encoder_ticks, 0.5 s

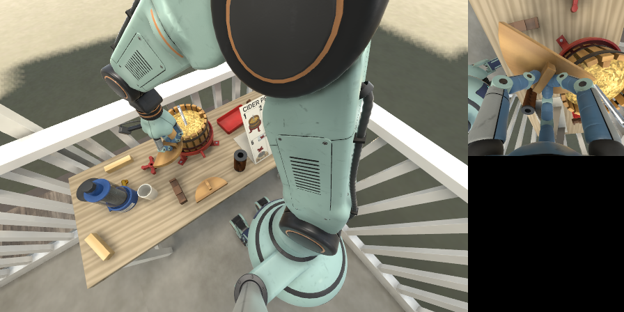R joints -26 12 104 -3 55 68, 397 203 248, -1 2 -100, 77 -64 -2, 7, tips 0 -17 146, 6 6 142, -6 6 142. Torso joints 246. Base. Camera 28 175 714, 39 -25 -89, -54 -84 0
1748,2190,3232,2009,2674,2823,7,0,-17,146,6,6,142,-6,6,142,246,0,0,2048

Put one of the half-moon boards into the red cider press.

1892,2212,3182,2034,2695,3197,10,0,11,128,2,-14,133,-2,-14,133,246,0,0,2048
